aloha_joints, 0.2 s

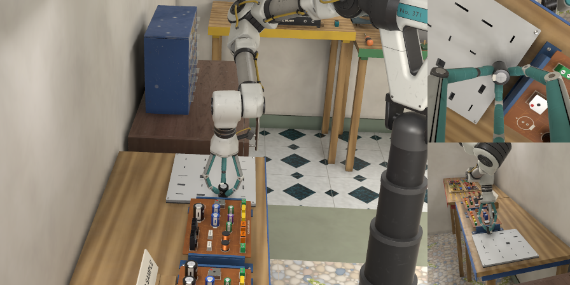R joints 2 73 -45 127 49 -81 6, 284 -414 33, -13 -14 -98, 69 70 -19, 21, tips 0 -15 196, 12 15 200, -14 8 200. Torso joints 523. Base. Camera 1445 789 1033, -61 -65 -45, -74 67 2
[0.029, 1.277, -0.779, 2.208, 0.858, -1.409, 0.109, 0.12, 0.000, -0.015, 0.196, 0.012, 0.015, 0.200, -0.014, 0.008, 0.200, 0.523, 0.000, 0.000, 0.000]

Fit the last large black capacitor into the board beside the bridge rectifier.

[-0.147, 1.506, -0.754, 2.261, 0.837, -0.984, 0.165, 0.31, 0.000, 0.021, 0.180, -0.033, -0.019, 0.169, 0.035, -0.020, 0.168, 0.523, 0.000, 0.000, 0.000]
